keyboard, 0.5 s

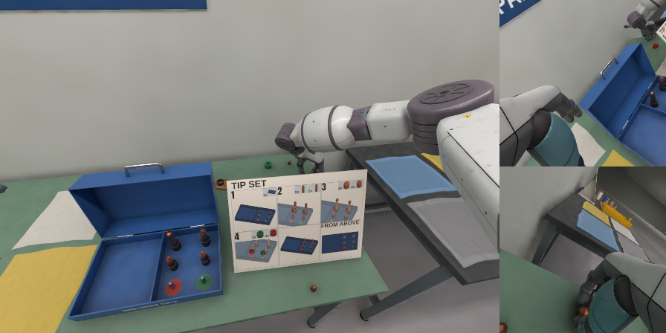R 277 626 647, 5 100 -2, 100 -5 -2, 20, tips 22 38 153, 30 80 154, 6 78 154. L -553 291 195, -1 100 1, -28 1 -96, 119, tips 22 14 152, 30 -130 154, 6 -130 154. Base. Head -10 42. Camera 648, 0 67 74, 100 0 0

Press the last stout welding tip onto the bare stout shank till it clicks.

R> x5 thumb -1 -1 0 index 0 -5 1
